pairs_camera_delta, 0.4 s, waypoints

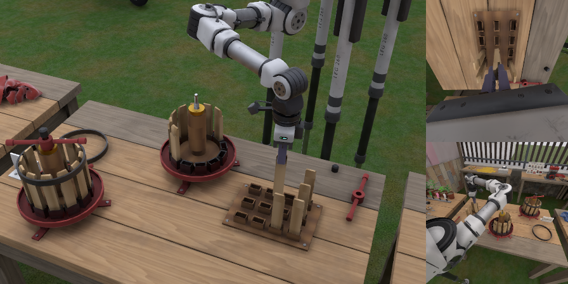R 180 41 1226, 1 79 62, 20 -60 77, 8. Base. Camera 1016, -1 -78 -62

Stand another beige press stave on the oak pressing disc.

position x=-67 y=-30 z=+24 rotation rx=-0.3 ry=-33.8 rz=-26.7 grip=-8 | base forward=+0 left=+0 turn_left=+0.0
